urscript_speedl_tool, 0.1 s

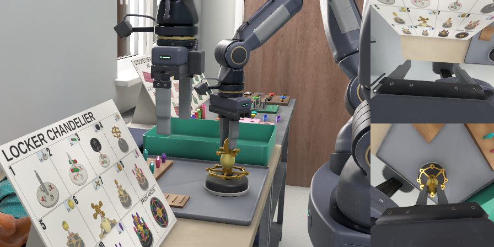R 116 331 1248, 0 100 0, -57 0 82, 23. L -13 181 824, 0 100 0, 27 0 96, 110. Base. Camera 461, 0 22 98, 100 -2 0

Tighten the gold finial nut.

speedl(in_tool([0.000, 0.000, 0.000, 0.01, -0.01, 2.17]), a=5) # right
rq_move(255) # right
speedl(in_tool([0.000, 0.000, 0.000, 0.00, 0.00, 0.00]), a=5) # left
rq_move(0) # left
set_base([0.000, 0.000, 0.00])
